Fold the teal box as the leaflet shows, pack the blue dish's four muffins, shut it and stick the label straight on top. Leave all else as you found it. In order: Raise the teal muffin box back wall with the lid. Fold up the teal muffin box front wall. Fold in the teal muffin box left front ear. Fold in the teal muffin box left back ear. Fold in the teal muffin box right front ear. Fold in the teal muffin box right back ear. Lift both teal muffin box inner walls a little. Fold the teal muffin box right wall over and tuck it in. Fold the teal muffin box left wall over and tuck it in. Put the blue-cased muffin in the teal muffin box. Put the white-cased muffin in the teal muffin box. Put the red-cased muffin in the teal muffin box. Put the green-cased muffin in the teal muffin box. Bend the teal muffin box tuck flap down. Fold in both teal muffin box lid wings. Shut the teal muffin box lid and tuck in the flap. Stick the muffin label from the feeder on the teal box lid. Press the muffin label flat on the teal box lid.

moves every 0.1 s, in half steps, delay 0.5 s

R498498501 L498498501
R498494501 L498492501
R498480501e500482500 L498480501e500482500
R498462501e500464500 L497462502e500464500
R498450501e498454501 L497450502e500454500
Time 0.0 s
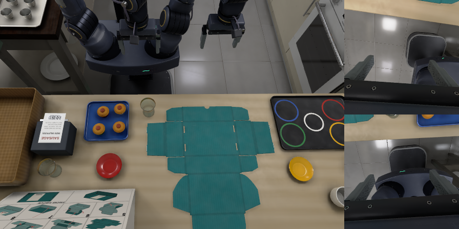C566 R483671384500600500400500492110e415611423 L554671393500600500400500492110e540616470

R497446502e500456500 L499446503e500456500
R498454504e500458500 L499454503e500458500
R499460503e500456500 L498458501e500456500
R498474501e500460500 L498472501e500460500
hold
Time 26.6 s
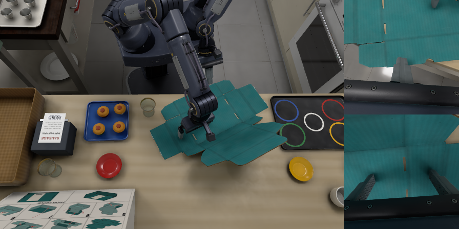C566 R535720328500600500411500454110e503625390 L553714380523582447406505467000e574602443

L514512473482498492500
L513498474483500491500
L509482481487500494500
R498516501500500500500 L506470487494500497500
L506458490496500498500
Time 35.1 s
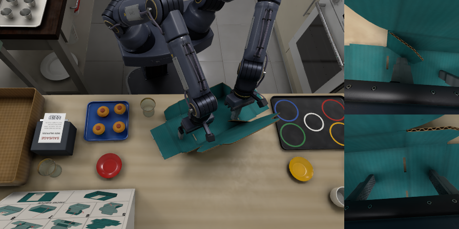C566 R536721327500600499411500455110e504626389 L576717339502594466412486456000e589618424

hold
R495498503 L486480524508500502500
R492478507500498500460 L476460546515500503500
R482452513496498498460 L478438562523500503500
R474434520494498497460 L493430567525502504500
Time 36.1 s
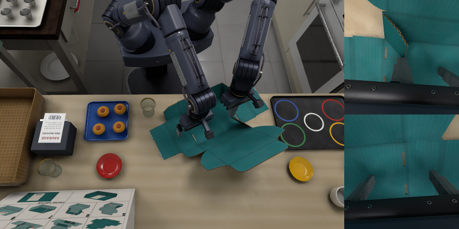C566 R533715329501600498411500454107e501622391 L572709343504598480411494454000e585616423

R445478560492502495460 L568554537504500500540
R445488560491500496460 L542562524502500499540
R444496554491500496460 L519560512500500500540
R446520546491500496472 L505550504500500500538
R450542534491500496500 L499536503
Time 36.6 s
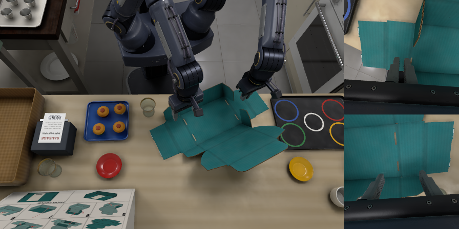C566 R523701338505599490411500454064e490608404 L587703358500600499411499454016e590614430

R466560513491500496500 L498528501
R483564494492502495500 L498524501
R504550475495500499500 L498520501
R516526460497500499500 L500514500
R525510453
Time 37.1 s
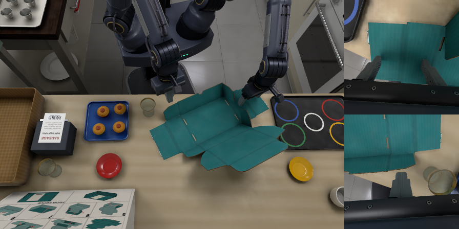C566 R510702352510598482411500454000e474598417 L595718362500600500411500454088e595618429

R528504449
R535500449
R542502452
R553508460e548528479
R559508474
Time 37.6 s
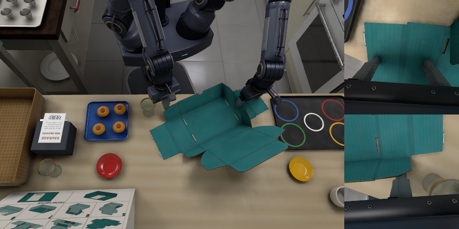C566 R509714347511597477411500455000e478601411 L594721362500600500411500454090e596619427

R561502497
R559504514
R555506530
R549510541
R533508548
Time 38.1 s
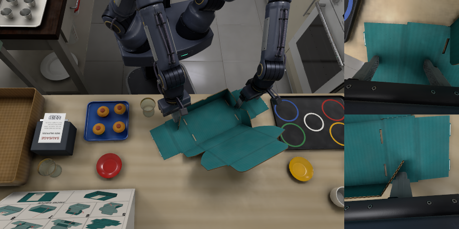C566 R519714335512597477411500455000e486606403 L594721362500600500411500454090e596619427

R519508552
R506504543
R502502527
R509496495
R516490465
